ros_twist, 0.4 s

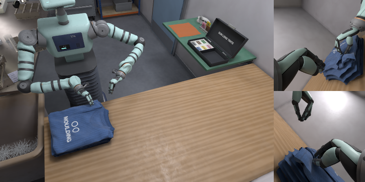R 494 43 94, 67 24 -70, 66 24 71, 7, tips 13 28 104, 18 46 106, 3 48 105. L 480 179 146, 45 -45 -77, -54 54 -64, 0, tips 12 -35 103, 19 -41 105, 3 -40 105. Base. Camera 1205 66 985, -61 25 -75, 35 94 3

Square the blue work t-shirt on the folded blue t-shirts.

right_twist: {linear: {x: 0.005, y: 0.001, z: -0.006}, angular: {x: 0.00, y: 0.00, z: 0.00}}
right_gripper: {position: 0.000}
right_thumb: {thumb_x: 0.000, thumb_y: 0.015, thumb_z: 0.001}
right_index: {index_x: 0.000, index_y: -0.013, index_z: -0.004}
right_middle: {middle_x: 0.000, middle_y: -0.016, middle_z: 0.001}
left_twist: {linear: {x: 0.000, y: 0.000, z: 0.000}, angular: {x: 0.00, y: 0.00, z: 0.00}}
left_gripper: {position: 0.000}
left_thumb: {thumb_x: 0.000, thumb_y: 0.000, thumb_z: 0.000}
left_index: {index_x: 0.000, index_y: 0.000, index_z: 0.000}
left_middle: {middle_x: 0.000, middle_y: 0.000, middle_z: 0.000}
cmd_vel: {linear: {x: 0.000, y: 0.000}, angular: {z: 0.000}}
